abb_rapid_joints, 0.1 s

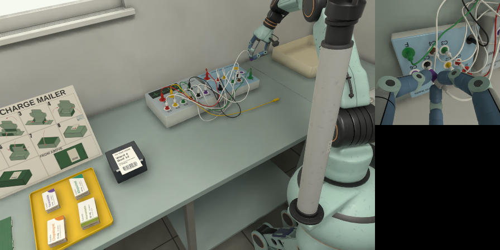R joints 26 34 72 30 68 -91, 576 -167 193, 21 35 -91, 55 73 41, 11, tips 0 -17 147, 11 2 144, -12 4 145. Torso joints 269. Base. Camera -297 667 785, 67 -35 -65, -51 -86 -6
MoveAbsJ [26.1,33.6,71.8,30.2,67.9,-90.8], vmax, fine, tool0;
g_MoveTo 11.1;
Set_thumb [0.0,-17.5,146.8];
Set_index [10.7,2.3,144.0];
Set_middle [-11.7,3.8,145.2];
Set_torso [269.0];
Set_base [0.0,0.0,0.0];

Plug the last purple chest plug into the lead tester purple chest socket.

MoveAbsJ [28.5,43.8,59.1,40.6,71.8,-95.5], vmax, fine, tool0;
g_MoveTo 0.0;
Set_thumb [0.0,-17.6,146.8];
Set_index [-1.6,2.2,138.7];
Set_middle [1.2,1.5,138.9];
Set_base [0.0,0.2,0.0];
